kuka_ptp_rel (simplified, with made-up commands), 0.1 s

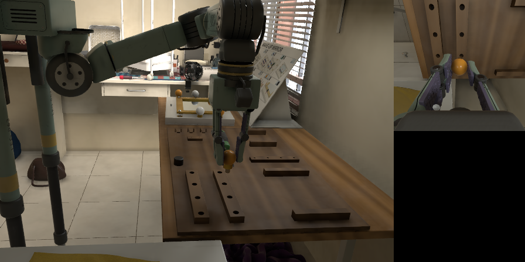R joints -18 109 82 104 70 92 -1, 604 -288 115, 1 -1 -100, 100 5 1, 27. Torso joints 589. Base. Camera 492 -881 366, 7 94 -33, 100 -6 5

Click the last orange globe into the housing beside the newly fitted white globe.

PTP_REL {A1 -4.06, A2 -0.30, A3 -1.23, A4 3.27, A5 -0.32, A6 0.00, A7 0.60}
GRIP(0.0)
